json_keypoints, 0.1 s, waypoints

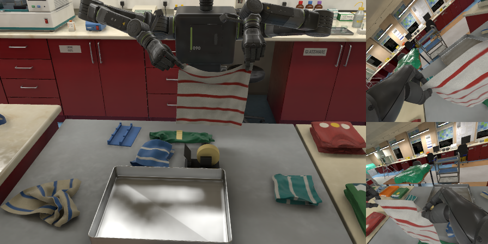R 472 -99 1125, 5 79 -61, 100 0 9, 0, tips 14 39 125, 17 51 126, 6 45 63, -10 43 56, -22 42 51. L 469 143 1122, 21 1 -98, -98 0 -21, 0, tips 16 -41 122, 17 -53 124, 7 -45 63, -10 -43 56, -22 -42 51. Base. Camera 1544 -40 1520, -86 -4 -51, -4 100 0
{"right": {"points": [465.3, -193.7, 1198.5, 461.6, -99.2, 1124.1, 481.5, -99.2, 1125.8], "thumb": [14.5, 39.3, 125.4], "index": [16.7, 51.3, 125.6], "middle": [6.3, 44.8, 62.6], "ring": [-9.9, 42.8, 55.8], "little": [-21.7, 41.6, 51.0]}, "left": {"points": [444.3, 142.7, 1239.1, 459.3, 143.5, 1119.6, 478.9, 143.4, 1123.8], "thumb": [15.8, -40.7, 122.5], "index": [16.8, -53.3, 123.8], "middle": [6.5, -45.0, 62.7], "ring": [-10.2, -43.0, 55.9], "little": [-22.0, -42.2, 50.9]}, "base": [0.0, 0.0, 0.000]}

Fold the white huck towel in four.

{"right": {"points": [465.0, -191.3, 1199.1, 461.5, -97.2, 1124.0, 481.4, -97.1, 1125.9], "thumb": [16.1, 56.2, 119.6], "index": [19.2, 37.3, 120.4], "middle": [6.3, 44.8, 63.0], "ring": [-10.3, 42.4, 55.8], "little": [-21.4, 41.5, 51.0]}, "left": {"points": [443.0, 145.0, 1238.8, 459.3, 145.5, 1119.5, 478.8, 145.4, 1123.9], "thumb": [16.8, -48.0, 119.9], "index": [17.9, -47.3, 121.6], "middle": [6.5, -45.0, 62.6], "ring": [-10.7, -42.8, 55.2], "little": [-21.4, -41.5, 51.5]}, "base": [-25.8, 150.6, 0.000]}
